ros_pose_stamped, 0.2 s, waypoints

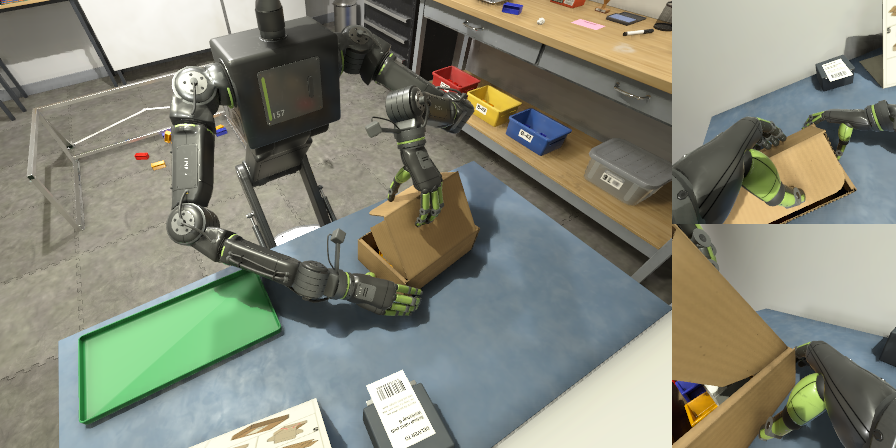R 561 16 34, -18 67 -72, 87 45 20, 96, tips 15 -13 123, 21 106 124, 4 106 125, -13 107 122, -28 103 103. L 483 88 190, -3 -24 -97, -99 -15 7, 76, tips 15 0 124, 21 -91 125, 4 -91 125, -13 -92 121, -28 -93 108. Base. Camera 901 -298 760, -60 30 -74, 49 87 -4
right_pose: {position: {x: 0.5606, y: 0.0160, z: 0.0336}, orientation: {x: -0.453, y: -0.809, z: -0.268, w: 0.261}}
right_gripper: {position: 0.0960}
right_thumb: {thumb_x: 0.0152, thumb_y: -0.0125, thumb_z: 0.1226}
right_index: {index_x: 0.0212, index_y: 0.1059, index_z: 0.1242}
right_middle: {middle_x: 0.0041, middle_y: 0.1063, middle_z: 0.1253}
right_ring: {ring_x: -0.0129, ring_y: 0.1073, ring_z: 0.1217}
right_little: {little_x: -0.0278, little_y: 0.1031, little_z: 0.1030}
left_pose: {position: {x: 0.4830, y: 0.0878, z: 0.1898}, orientation: {x: 0.757, y: -0.642, z: 0.069, w: 0.103}}
left_gripper: {position: 0.0760}
left_thumb: {thumb_x: 0.0154, thumb_y: -0.0002, thumb_z: 0.1242}
left_index: {index_x: 0.0210, index_y: -0.0909, index_z: 0.1255}
left_middle: {middle_x: 0.0038, middle_y: -0.0915, middle_z: 0.1252}
left_ring: {ring_x: -0.0126, ring_y: -0.0921, ring_z: 0.1214}
left_little: {little_x: -0.0276, little_y: -0.0932, little_z: 0.1077}
base: {forward: 0.0000, left: 0.0000, turn_left: 0.000}

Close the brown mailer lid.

right_pose: {position: {x: 0.5608, y: 0.0161, z: 0.0331}, orientation: {x: -0.452, y: -0.809, z: -0.269, w: 0.262}}
right_thumb: {thumb_x: 0.0153, thumb_y: -0.0126, thumb_z: 0.1226}
right_index: {index_x: 0.0212, index_y: 0.1056, index_z: 0.1237}
right_middle: {middle_x: 0.0041, middle_y: 0.1066, middle_z: 0.1252}
right_ring: {ring_x: -0.0128, ring_y: 0.1067, ring_z: 0.1218}
right_little: {little_x: -0.0281, little_y: 0.1043, little_z: 0.1020}
left_pose: {position: {x: 0.4904, y: 0.0886, z: 0.1731}, orientation: {x: 0.756, y: -0.643, z: 0.075, w: 0.096}}
left_gripper: {position: 0.0735}
left_thumb: {thumb_x: 0.0143, thumb_y: -0.0029, thumb_z: 0.1243}
left_index: {index_x: 0.0210, index_y: -0.0910, index_z: 0.1254}
left_middle: {middle_x: 0.0043, middle_y: -0.0916, middle_z: 0.1253}
left_ring: {ring_x: -0.0126, ring_y: -0.0922, ring_z: 0.1215}
left_little: {little_x: -0.0276, little_y: -0.0929, little_z: 0.1074}
base: {forward: 0.0001, left: 0.0000, turn_left: 0.000}
